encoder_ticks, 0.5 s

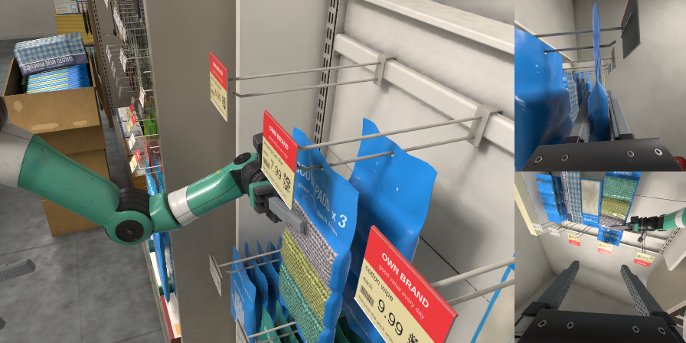R joints -57 -5 122 1 -7 -1, 249 186 1321, 51 78 36, -84 54 0, 80. L joints 66 39 77 -79 74 -66, 406 547 1384, 93 -23 28, -25 -97 1, 24. Torso joints 462. Base. Camera 722 221 1752, -68 50 -54, 58 82 3
1399,1995,3442,2055,1973,2040,80,2799,2492,2926,1144,2894,1294,24,462,0,0,2048

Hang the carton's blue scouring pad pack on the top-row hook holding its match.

1399,1995,3441,2055,1973,2039,80,2805,2549,2814,1159,2909,1239,22,462,0,0,2048
